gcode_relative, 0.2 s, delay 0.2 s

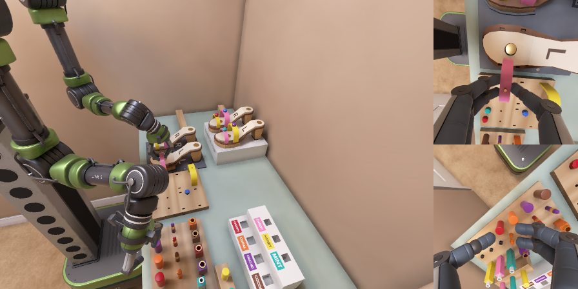R 302 -473 948, 0 1 -100, 58 81 0, 28, tips 0 -24 129, 12 22 130, -12 22 131. L 380 -68 920, 0 0 -100, 100 -1 0, 12, tips 0 15 145, 12 -15 146, -12 -15 146. Base. Camera 389 -747 1539, 25 72 -64, 96 -29 5

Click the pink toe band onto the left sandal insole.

T2 G91 G1 X-2.3 Y7.5 Z-4.8 A0.0 B0.0 C0.0 S0.0
